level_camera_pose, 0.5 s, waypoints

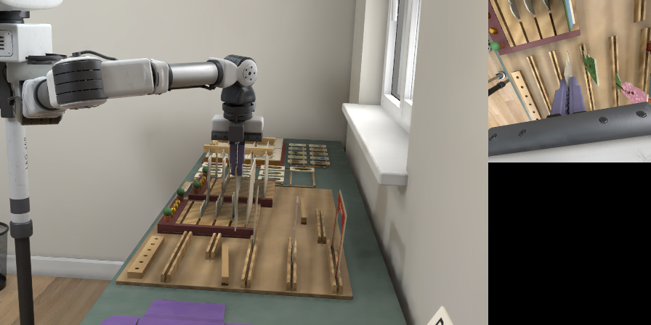R -5 331 1420, 2 100 8, 100 -1 -8, 2. Base. Camera 526, 1 22 98, 100 -3 0
R499583605502600508600499492002 B500500500

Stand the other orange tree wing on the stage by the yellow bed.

R496584627501599512600500492000
